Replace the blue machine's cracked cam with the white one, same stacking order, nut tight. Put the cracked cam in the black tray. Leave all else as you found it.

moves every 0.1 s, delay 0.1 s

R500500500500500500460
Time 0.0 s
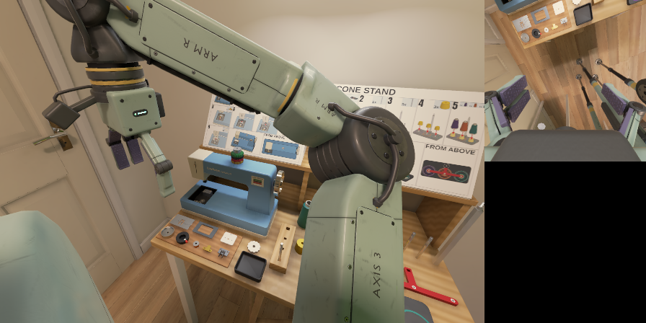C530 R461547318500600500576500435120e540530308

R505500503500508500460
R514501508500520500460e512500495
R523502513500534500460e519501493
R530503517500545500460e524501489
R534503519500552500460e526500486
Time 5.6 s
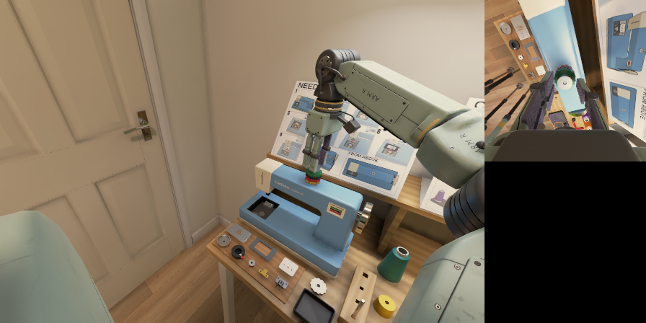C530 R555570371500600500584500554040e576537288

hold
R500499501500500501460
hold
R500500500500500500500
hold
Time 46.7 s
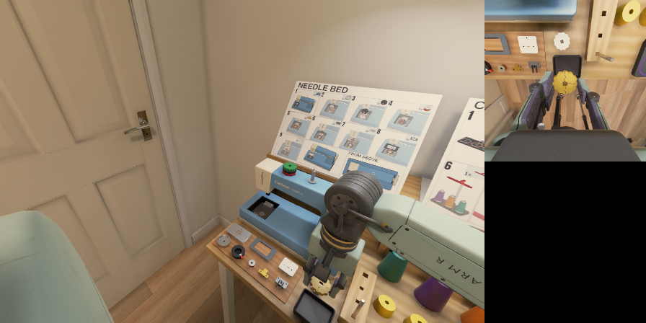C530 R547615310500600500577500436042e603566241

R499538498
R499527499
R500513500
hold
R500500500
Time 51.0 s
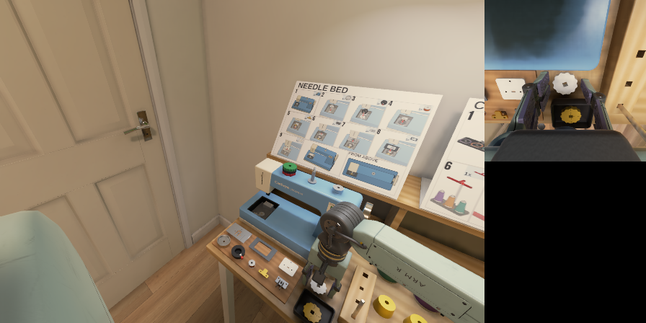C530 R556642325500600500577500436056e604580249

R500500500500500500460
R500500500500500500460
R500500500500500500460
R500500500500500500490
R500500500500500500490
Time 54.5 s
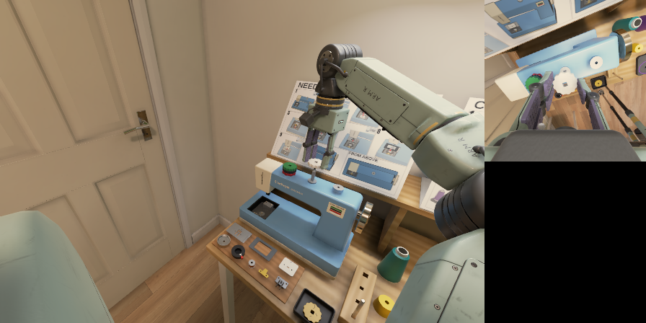C530 R555567371500600500550500414042e576540290

R500505499
R501509500
R501511500
R500513500
R500513500
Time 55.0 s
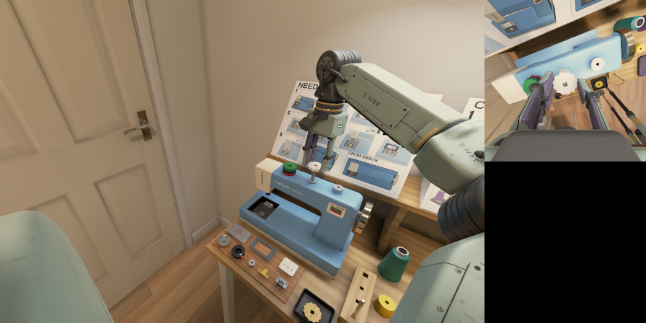C530 R555570370500600500550500414042e578541289

R500512500
R500513499
R500513499
R500513499
R500512500
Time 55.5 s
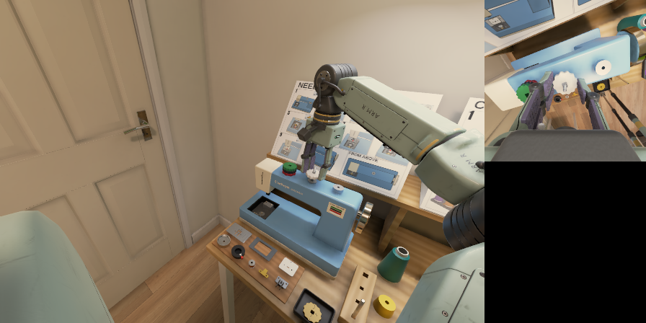C530 R555577370500600501550500414042e580544288

R500510500
R500506499
hold
hold
R500501500500500500514
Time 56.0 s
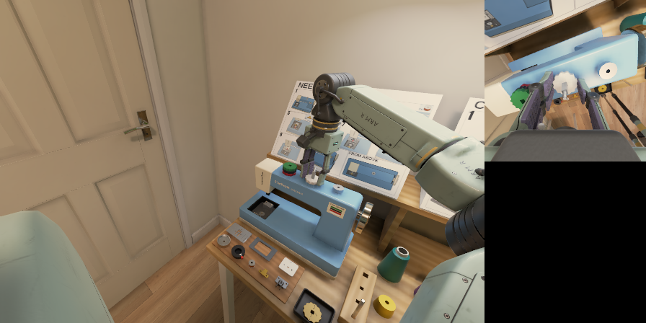C530 R555581370500600500550500414042e581546288

hold
hold
hold
hold
hold
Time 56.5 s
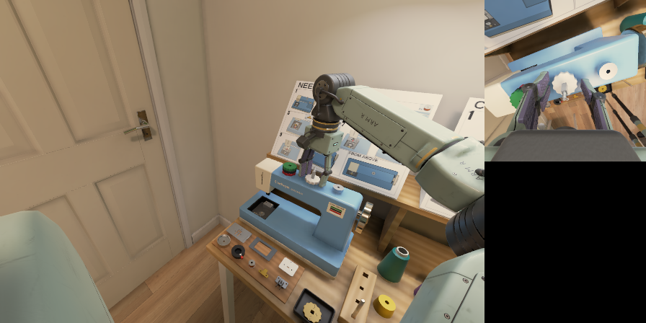C530 R555581370500600500550500414056e582546288

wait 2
R500490500500499500500
R499480500500497500500
R498469501500492500500
R495464504500487500500
R484472514500484500500
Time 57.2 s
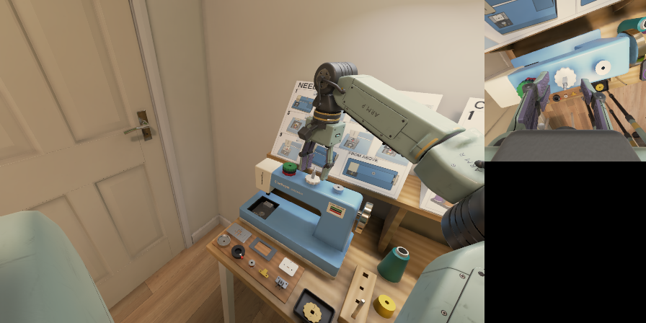C530 R555573371500600500555501417056e579543289

R473487523500484499500
R468501527499486499500
R471510525500488500500
R481517516501493500500
R493519506
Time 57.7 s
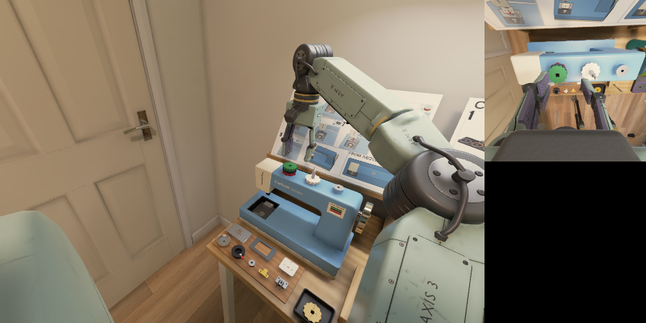C530 R542568381500600500576500435056e566542302

R500512501
R501504500500500500500
hold
hold
R500509500
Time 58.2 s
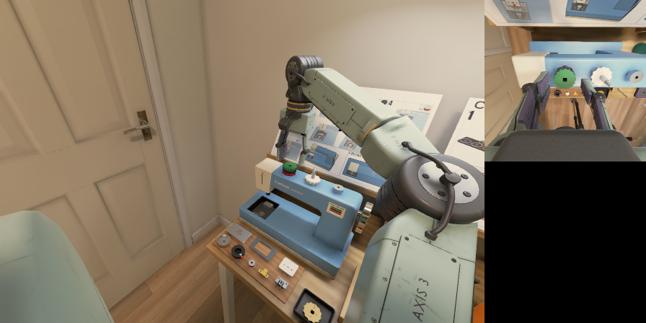C530 R540573383500600500577500436056e566544303

R500518500e507504497
R500523500
R499520500
R500512500
hold
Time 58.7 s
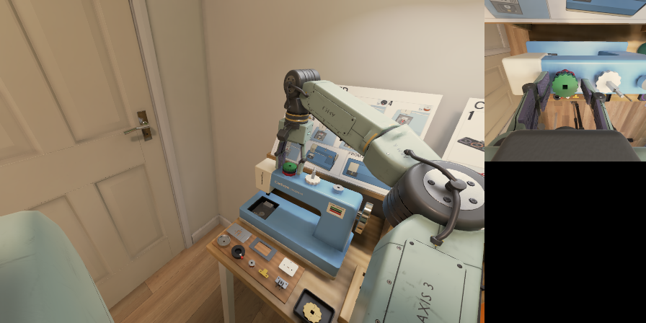C530 R540581383500600500577500436056e569547302

R500500500
R499500500500500500460
R500500500500500500460
R500500500500500500460
R500500500500500500460
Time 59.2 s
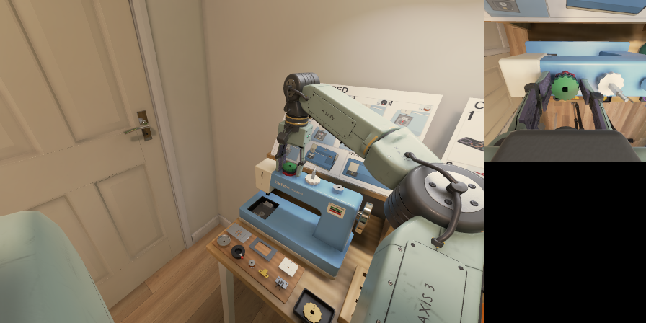C530 R540582383500600500577500436048e570548302

R500500500500500500460
R500500500500500500490
R500500500500500500490
R500500500500500500490
hold
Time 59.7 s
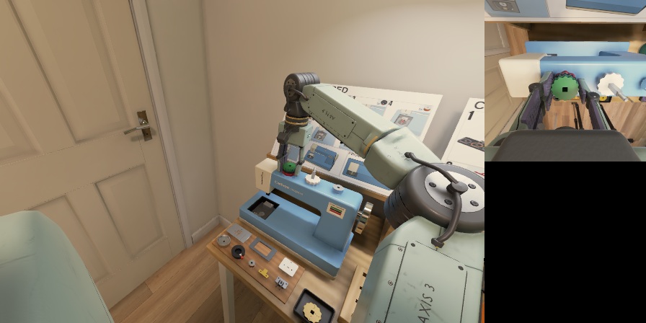C530 R540582383500600500577500436042e570548302

hold
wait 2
R500493500
R500484500
R500472500
R502466498
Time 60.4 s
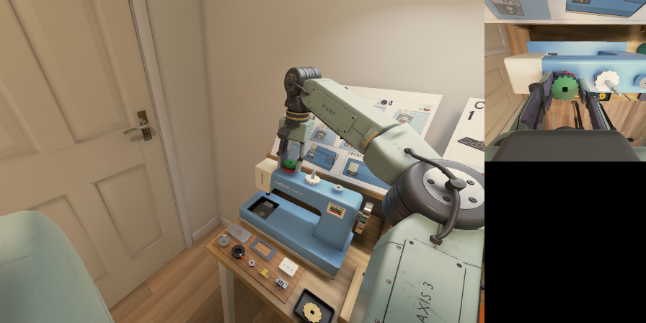C530 R540578383500600500577500436042e569546302

R511469490
R521478481
R528489477
R529497476
R522503481
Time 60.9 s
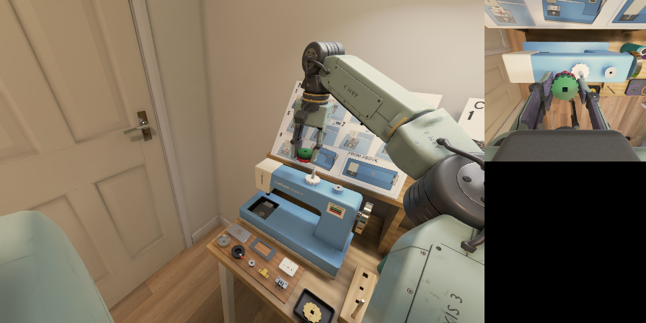C530 R549566375500600501577500436042e571540296

R515505488
R507504494
hold
R500500500
hold
hold
